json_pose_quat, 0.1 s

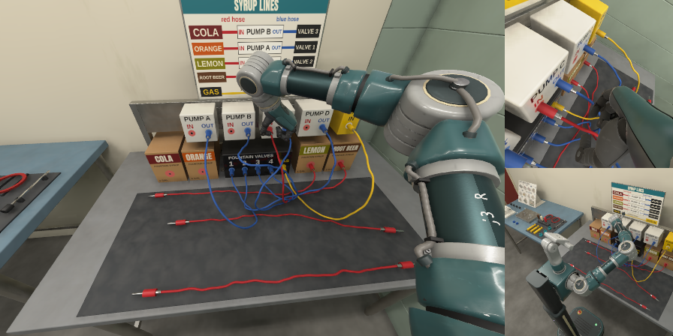R 639 -135 254, 21 17 -96, 2 -98 -17, 17, tips 17 25 107, 17 69 108, 6 43 74, -10 40 66, -22 39 59. Base. Head -6 41. Camera 137 -11 569, 75 -8 -66, -10 -99 0
{"arm": {"position": [0.639, -0.135, 0.254], "rotation": [0.087, -0.990, 0.001, -0.107], "gripper": 0.017, "thumb": [0.017, 0.025, 0.107], "index": [0.017, 0.069, 0.108], "middle": [0.006, 0.043, 0.074], "ring": [-0.010, 0.040, 0.066], "little": [-0.022, 0.039, 0.059]}, "base": [0.000, 0.000, 0.000], "head": [-0.104, 0.716]}

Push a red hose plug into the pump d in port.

{"arm": {"position": [0.590, -0.133, 0.256], "rotation": [0.087, -0.991, 0.002, -0.103], "thumb": [0.017, 0.024, 0.107], "index": [0.017, 0.069, 0.107], "little": [-0.021, 0.039, 0.059]}, "head": [-0.104, 0.717]}
